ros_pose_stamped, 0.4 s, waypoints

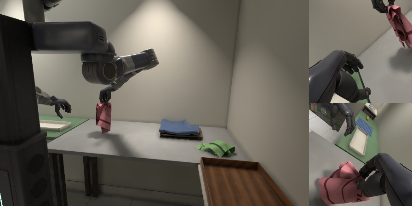R 546 -10 1005, 1 13 -99, 8 99 13, 0, tips 15 45 121, 18 60 125, 5 59 125, -13 53 121, -28 55 110. L 426 208 952, 34 -7 -94, -92 19 -35, 49, tips 15 -15 124, 21 -79 125, 4 -79 125, -12 -79 122, -28 -81 110. Base. Camera -549 -515 1259, 97 14 -21, 15 -99 2
right_pose: {position: {x: 0.5458, y: -0.0101, z: 1.0049}, orientation: {x: 0.039, y: 0.997, z: 0.065, w: 0.003}}
right_gripper: {position: 0.0000}
right_thumb: {thumb_x: 0.0150, thumb_y: 0.0449, thumb_z: 0.1210}
right_index: {index_x: 0.0178, index_y: 0.0600, index_z: 0.1251}
right_middle: {middle_x: 0.0046, middle_y: 0.0586, middle_z: 0.1252}
right_ring: {ring_x: -0.0128, ring_y: 0.0530, ring_z: 0.1213}
right_little: {little_x: -0.0280, little_y: 0.0546, little_z: 0.1096}
left_pose: {position: {x: 0.4257, y: 0.2078, z: 0.9522}, orientation: {x: -0.623, y: 0.762, z: -0.137, w: 0.110}}
left_gripper: {position: 0.0490}
left_thumb: {thumb_x: 0.0150, thumb_y: -0.0147, thumb_z: 0.1242}
left_index: {index_x: 0.0214, index_y: -0.0788, index_z: 0.1254}
left_middle: {middle_x: 0.0036, middle_y: -0.0786, middle_z: 0.1254}
left_ring: {ring_x: -0.0124, ring_y: -0.0793, ring_z: 0.1215}
left_little: {little_x: -0.0277, little_y: -0.0811, little_z: 0.1095}
base: {forward: 0.0000, left: 0.0000, turn_left: 0.000}

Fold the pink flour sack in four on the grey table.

right_pose: {position: {x: 0.5487, y: -0.0119, z: 1.0064}, orientation: {x: 0.065, y: 0.992, z: 0.103, w: 0.022}}
right_thumb: {thumb_x: 0.0194, thumb_y: 0.0700, thumb_z: 0.1068}
right_index: {index_x: 0.0196, index_y: 0.0388, index_z: 0.1163}
right_middle: {middle_x: 0.0049, middle_y: 0.0473, middle_z: 0.1201}
right_ring: {ring_x: -0.0128, ring_y: 0.0527, ring_z: 0.1211}
right_little: {little_x: -0.0279, little_y: 0.0545, little_z: 0.1096}
left_pose: {position: {x: 0.4269, y: 0.2075, z: 0.9524}, orientation: {x: -0.625, y: 0.760, z: -0.145, w: 0.101}}
left_gripper: {position: 0.0506}
left_thumb: {thumb_x: 0.0152, thumb_y: -0.0142, thumb_z: 0.1242}
left_index: {index_x: 0.0213, index_y: -0.0790, index_z: 0.1254}
left_middle: {middle_x: 0.0036, middle_y: -0.0796, middle_z: 0.1254}
left_ring: {ring_x: -0.0124, ring_y: -0.0803, ring_z: 0.1215}
left_little: {little_x: -0.0277, little_y: -0.0813, little_z: 0.1095}
